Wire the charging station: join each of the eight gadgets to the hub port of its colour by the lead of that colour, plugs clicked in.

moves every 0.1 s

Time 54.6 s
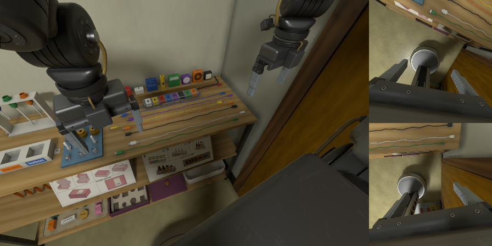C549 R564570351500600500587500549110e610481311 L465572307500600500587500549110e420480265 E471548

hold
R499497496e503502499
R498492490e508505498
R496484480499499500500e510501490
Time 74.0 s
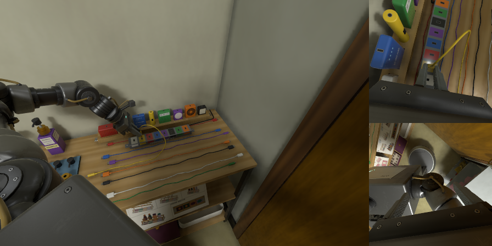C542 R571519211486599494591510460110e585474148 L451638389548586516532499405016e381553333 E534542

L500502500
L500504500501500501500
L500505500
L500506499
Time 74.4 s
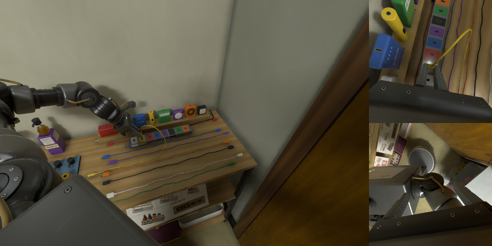C542 R571519211487599494591510460110e585474148 L451639389547587516532501405016e382554333 E534542

L499506499
L499506500
L500506500
L500507500
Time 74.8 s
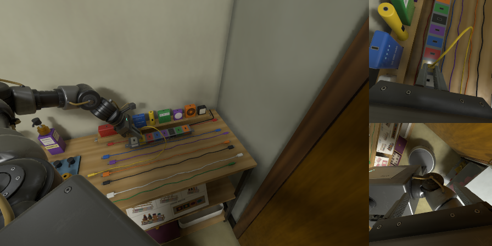C542 R571519211486599494591510460110e585474148 L451641389547586517532501405016e382554334 E534542

L500509500
L500510500
L500512500
L500512500
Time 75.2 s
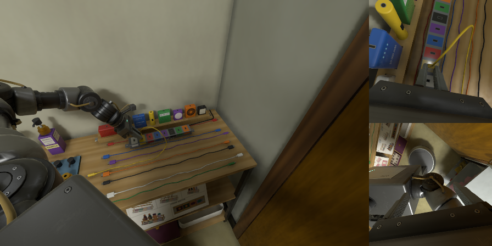C542 R571519211486599495591510460110e585474148 L451642390548586517532501405016e382554335 E534542

L499512500
L499515500
L499517500
L500502501499500501500
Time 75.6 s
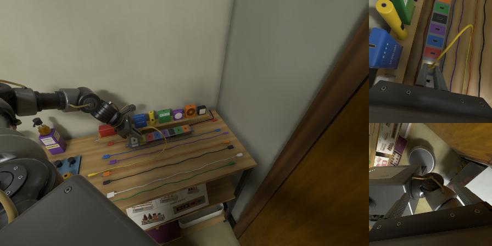C542 R571520211486599495591510460110e585474149 L451643391549585518532501405016e382555335 E534542

hold
hold
hold
hold
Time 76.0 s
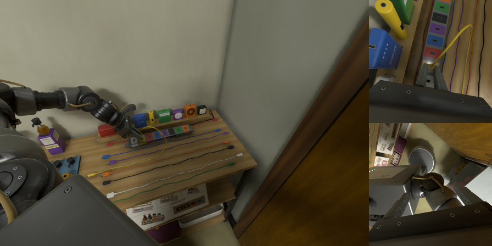C542 R571519211487599494591510460110e585474148 L451642390548586517532501405016e382554334 E534542

hold
L500500500499500501500
L500498500
hold
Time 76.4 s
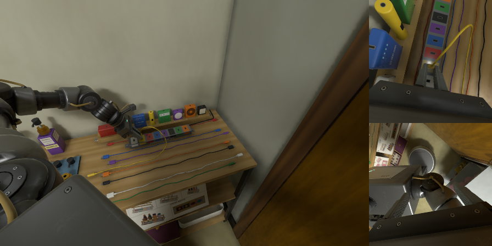C542 R571519211486599494591510460110e585474148 L451642389547587516532501405016e382554334 E534542

hold
hold
L500498500500500500510
L500498500500500500509
hold
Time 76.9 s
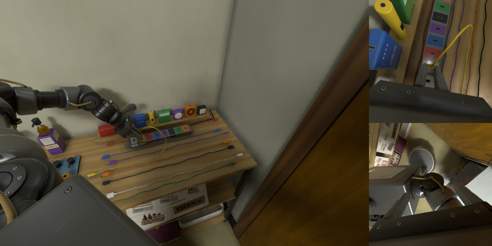C542 R571519211487599494591510460110e585474148 L451642389547587516532500405024e382554334 E534542

hold
hold
hold
L499497499
L497489498
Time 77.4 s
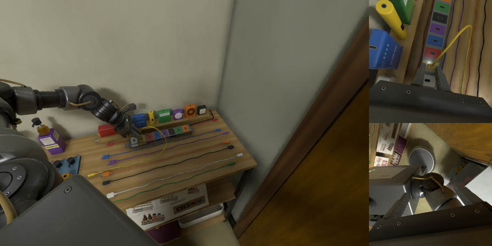C542 R571519211487599494591510460110e585474148 L451642389547587516532500405025e382554334 E534542

L496477497
L497463496
L509456494504506499500
L528457492510517499500
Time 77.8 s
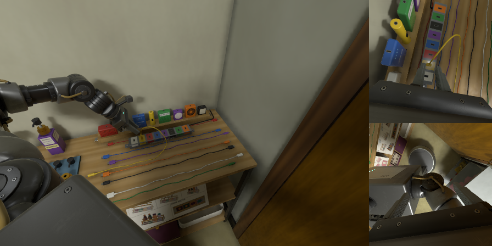C542 R571519211487599494591510460110e585474148 L450631388547586517532501405025e379552330 E534542

L543468491516528500500
L549481493522535501500
L548493494525537501500
L546498494527538501500
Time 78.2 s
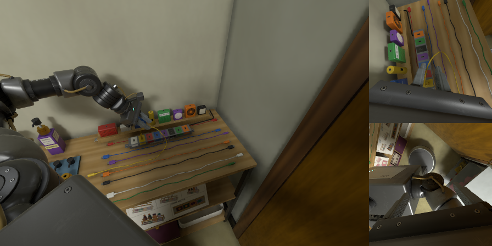C542 R571519211486599494591510460110e585474148 L468620385555582518488529405025e382552334 E534542

L546500494528538501500
L546501495529537501500
L547502495530536501500e519501519
L546502495531535501500e521500519
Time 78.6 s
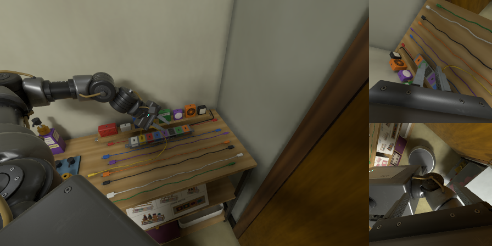C542 R571519211487599494591510460110e585474148 L487620383563576519445560441025e389553341 E534542

L546502495532534501500
L545502494533533502500
L545502494533532502500
L546502495534532502500
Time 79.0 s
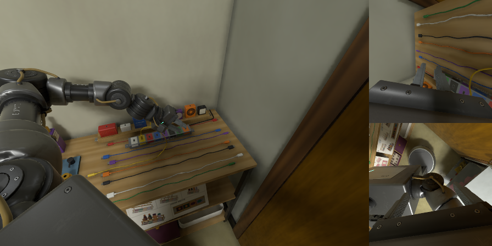C542 R571519211487599494591510460110e585474148 L505621380570569520430571502025e399554349 E534542

L546503496535531502500
L545503495536530502500
L544504495537529502500e532508516
L544507495537528503500
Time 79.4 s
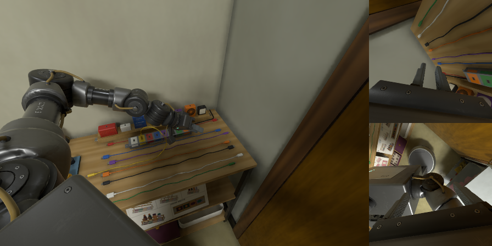C542 R571519211487599494591510460110e585474148 L523622378577561521442553562025e411558356 E534542

L544510497537527503500
L544515497537525502500
L541520497532521501500
L537526498523514500500
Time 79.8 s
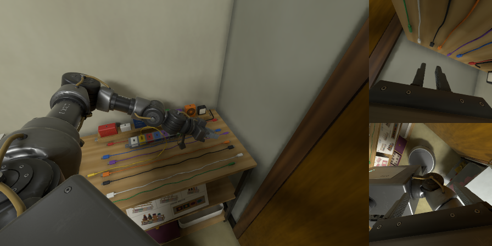C542 R571519211487599494591510460110e585474148 L539627377582554521465516592025e426564361 E534542

L529528500514508500500
L519528501
L511523502
L506517501
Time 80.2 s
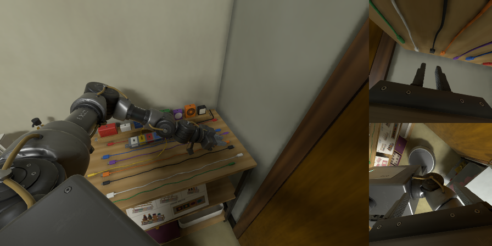C542 R571519211486599494591510460110e585474148 L550639377584550522475500597025e436573362 E534542

L502510501
L501504500
hold
hold
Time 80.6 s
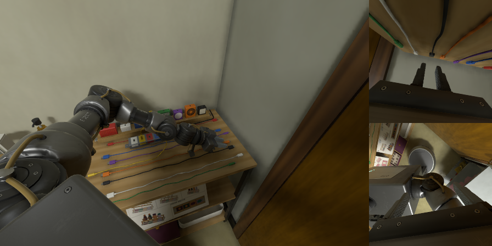C542 R571519211486599494591510460110e585474148 L551641378584550522475500597025e438575362 E534542

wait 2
L503502501
L508506502500499500500e511502501
L515510504500497500500
L519513505500496500500
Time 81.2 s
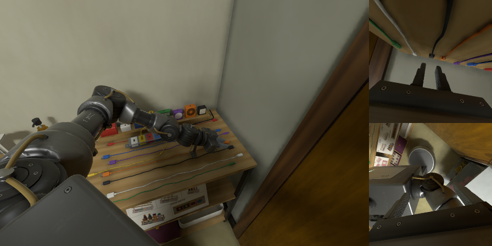C542 R571520211487599494591510460110e586474148 L554644379583550523473500596025e442576362 E534542

L518515504500497500500
L515514504500498500500
L511512503
L509510503
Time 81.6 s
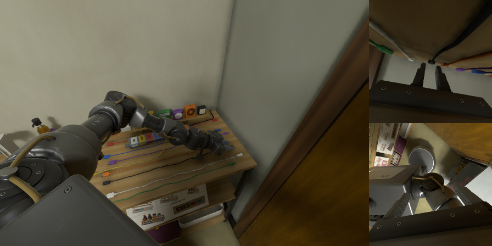C542 R571520211487599494591510460110e586474148 L560649380583550526470500595025e449580361 E534542

L506507502
L504505501
hold
hold
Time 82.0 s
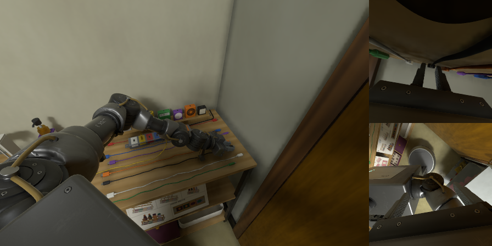C542 R571520211487599494591510460110e586474148 L562651381583550526470500595025e451582361 E534542

hold
hold
L500501500500500500475
hold
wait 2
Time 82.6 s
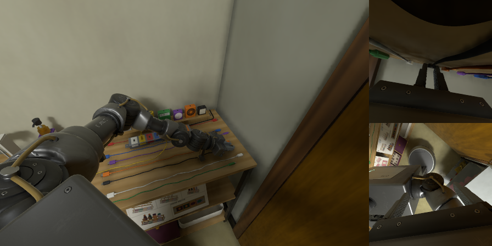C542 R571520211487599494591510460110e586474148 L562651381583550526470500595016e451582361 E534542

hold
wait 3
L500493500
L499484500
L497468500499499500500
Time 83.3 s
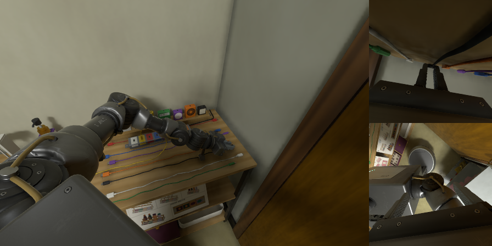C542 R571520211486599494591510460110e586474148 L562649381583550526470500595016e450580361 E534542

L495458498496498501500
L492448499486491500500e486461509
L489447499474484499500e485461507
Re498500500 L485451501466478497500e484465505
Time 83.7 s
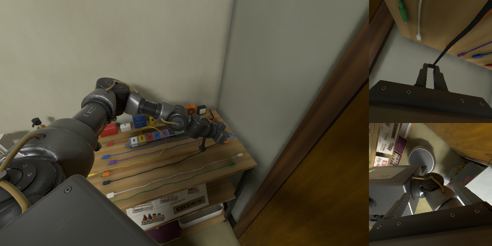C542 R571519211487599494591510460110e586474148 L559630380580554526459517590016e444567364 E534542

L480460503463475497500
L475467506462473496500
L470471508463471496500
L466478509464471496500
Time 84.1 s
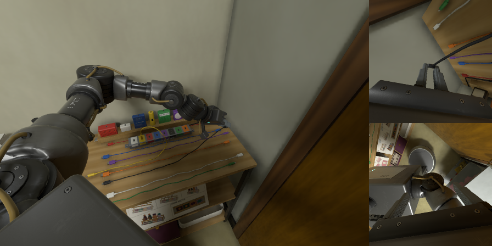C542 R571519211486599494591510460110e585474148 L549616382574563524435557551016e436558364 E534542

L463483510464470496500
L460490512465469496500
L458494513466468497500
L458499514467467497500e475492492
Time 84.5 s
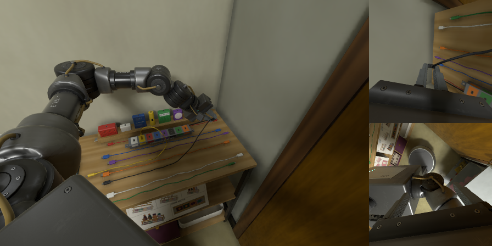C542 R571519211486599494591510460110e585474148 L536611386569569522430571497016e425554362 E534542

L458502514468467497500
L458504514468465497500
L458505513469465498500
L458506513471465498500
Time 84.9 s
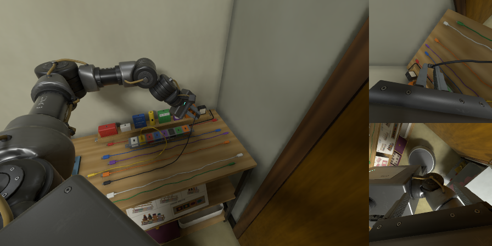C542 R571520211486599494591510460110e586474148 L519612391562576520448559438016e416553359 E534542

L458507513471464498500
L459510513472463498500
L460514513473462498500
L461521512475464499500e488502494
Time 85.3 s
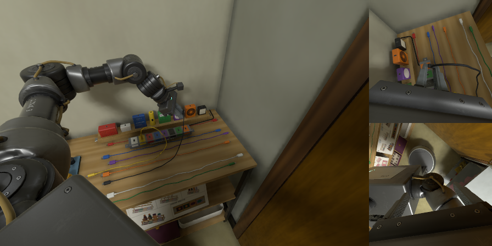C542 R571520211486599494591510460110e586474148 L500616397553583518497523403016e409553355 E534542

L462527512478467500500
L470533510485476500500
L479538506492487501500
L489536503497495501500
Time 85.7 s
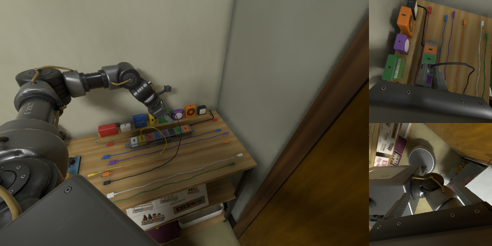C542 R571520211486599494591510460110e586474148 L488628401547587516531501405016e406557354 E534542

L496530501
L500521500500500500500
L500514500
L500506500
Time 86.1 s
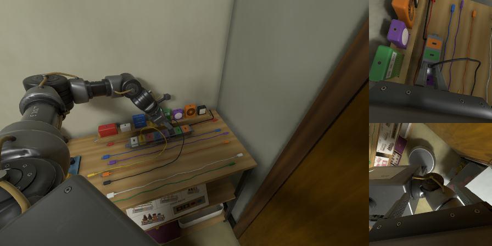C542 R571520211486599494591510460110e586474148 L487638402547587516532500405016e407560354 E534542

hold
hold
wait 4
L500501499
L500503499
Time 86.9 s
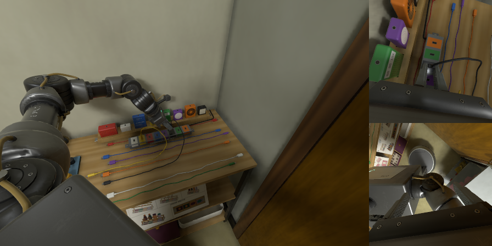C542 R571520211487599494591510460110e586474148 L487639401547587516532500405016e407561354 E534542

L500505499500499499500
L500506500
L500506500
L500506500
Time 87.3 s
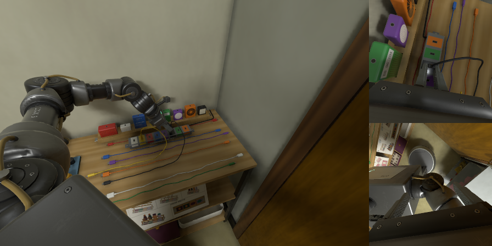C542 R571520211487599494591510460110e586474148 L487641401548586516533500405016e407562353 E534542

L500506500
L500506500
L500506500
L500507500
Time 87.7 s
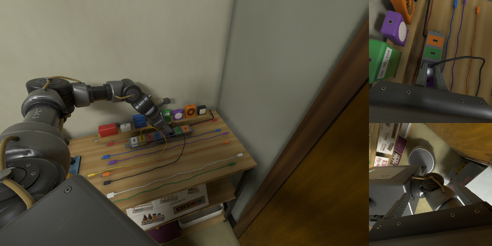C542 R571520211487599494591510460110e586474148 L487643402548586517533500405016e407563354 E534542

L500509500
L500510500
L500512500
L500513500
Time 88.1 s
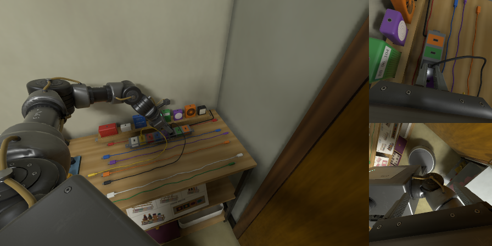C542 R571520211487599495591510460110e586475148 L487644402548586517533500406016e407564354 E534542

L500513500
L500515500
L500517500
L500502502500500500500
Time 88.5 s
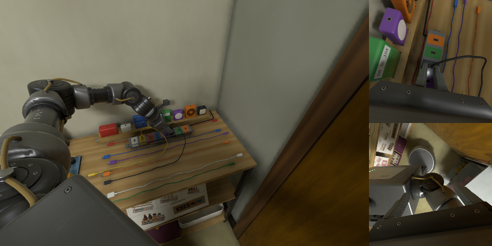C542 R571520211487599495591510460110e586475149 L487644403549585517533500406016e407564355 E534542

L500502501499500502500
hold
L501502501500500501500
hold
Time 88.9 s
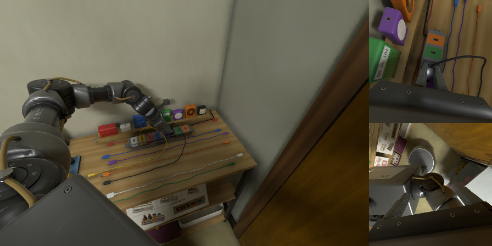C542 R571520211487599494591510460110e586474148 L487644402548586516533500405016e408564354 E534542

hold
L501501500500500501500
L501499500
hold
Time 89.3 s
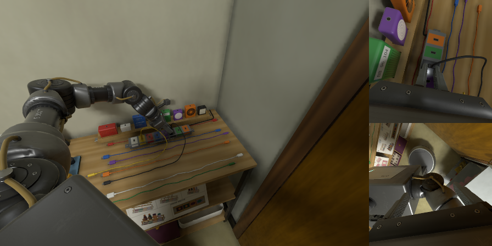C542 R571520211487599494591510460110e586474148 L487644401547586516533500406016e408563354 E534542

hold
hold
L500498500
L500497500
hold
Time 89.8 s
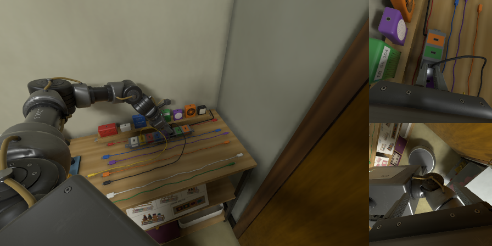C542 R571520211486599494591510460110e586474148 L487644401547587516533500405016e408563353 E534542

hold
hold
L500499499500500500500
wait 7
L500500500500500500510
L500500500500500500509
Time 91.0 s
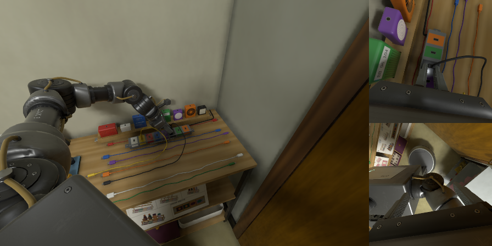C542 R571520211487599494591510460110e586474148 L487644401547587516533500406018e408563354 E534542

hold
L500500499
L499498499
L498491499
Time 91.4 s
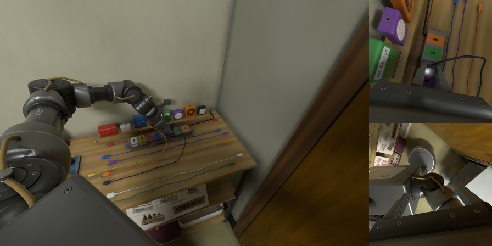C542 R571520211486599494591510460110e586474148 L487644401547587516533500405025e408563354 E534542

L496480499
L496466499501501499500
L499458500503504499500
L510459505512515500500
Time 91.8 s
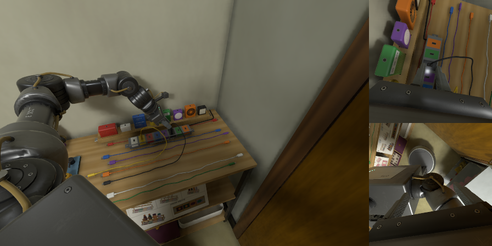C542 R571520211486599494591510460110e586474148 L486632401548586517531501405025e404559352 E534542

L521466510520527501500
L527478513526534502500
L528487513528536504500
L527494512530535505500e512498507
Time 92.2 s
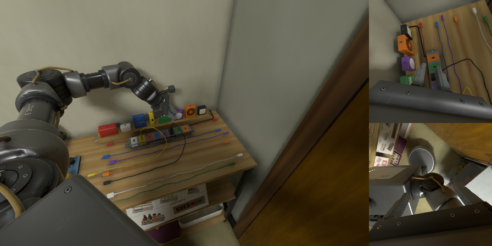C542 R571520211486599494591510460110e586474148 L495622405554581522490533406025e407557354 E534542

L527497512531535505500
L527499512531534505500
L527501512531533506500
L527501512532533507500
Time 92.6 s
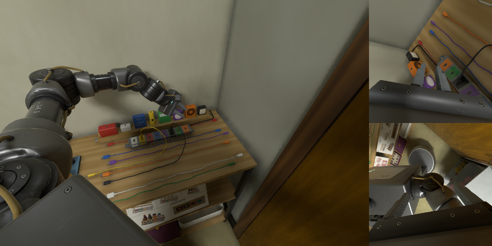C542 R571520211487599494591510460110e586474148 L506622410560575528449563442025e413557357 E534542

L527502512534532508500
L527503511534531509500
L527504512535530509500e518503507
L526506512535529510500
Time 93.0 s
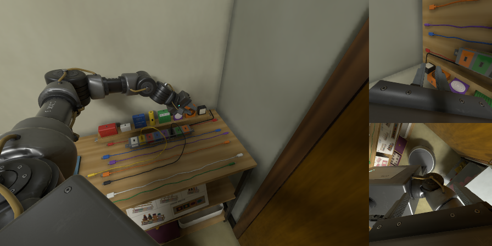C542 R571520211487599494591510460110e586474148 L517623415565567534428569502025e419559360 E534542

L526507512536529510500
L525508511536528511500
L524509511536526511500
L523511510536524511500
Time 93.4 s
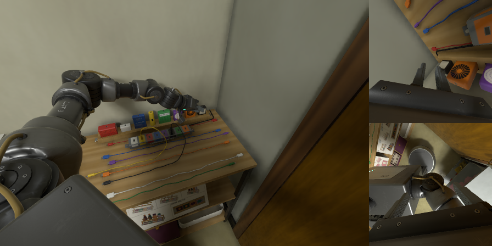C542 R571520211487599494591510460110e586474148 L527626420570559539431543559025e427562362 E534542

L522514510534523511500
L521519510530518509500
L520523510523513506500
L516527508513507503500
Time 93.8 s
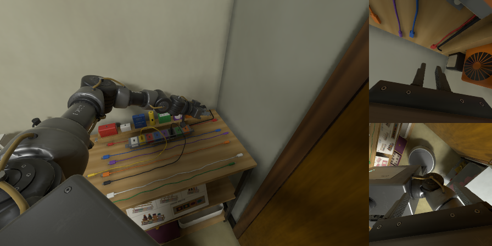C542 R571520211487599494591510460110e586474148 L535633424574551543447505585025e437568363 E534542

L512524506
L506519503501500500500
L504512502e511506500
L501506501
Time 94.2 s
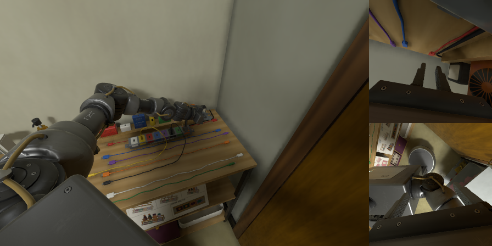C542 R571520211487599494591510460110e586474148 L539641426575550544449500586025e443573363 E534542

hold
hold
hold
hold
L505503504
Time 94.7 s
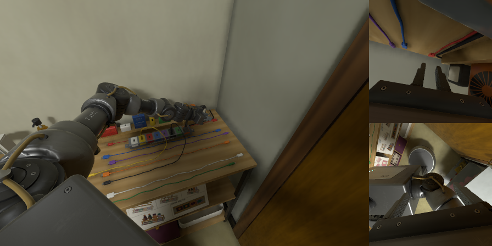C542 R571520211487599494591510460110e586474148 L539642426575550544449500586025e444573363 E534542

L511506507
L518512510
L520515511
L518515510
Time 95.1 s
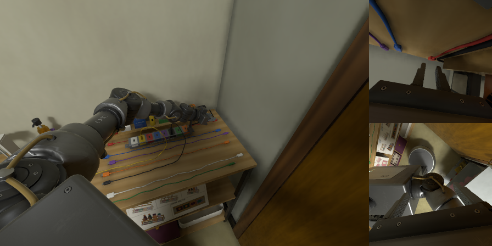C542 R571520211487599494591510460110e586474148 L546647430575550544449501586025e453578362 E534542

L513513507
L508509505501500500500
L505506502
L502503501
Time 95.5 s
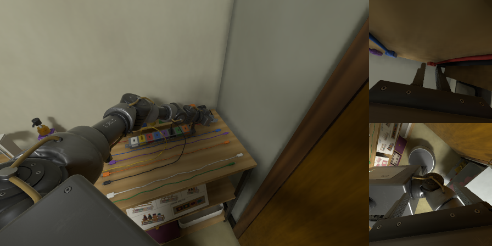C542 R571520211487599494591510460110e586474148 L549650431575550544450500586025e460582361 E534542

L501501500
hold
hold
L500500500500500500475
hold
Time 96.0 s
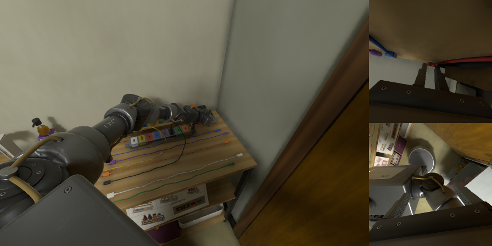C542 R571520211487599494591510460110e586474148 L549650432575550544449500586020e461582361 E534542

L500500500
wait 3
L499492500
L498482499
L496464498498499500500
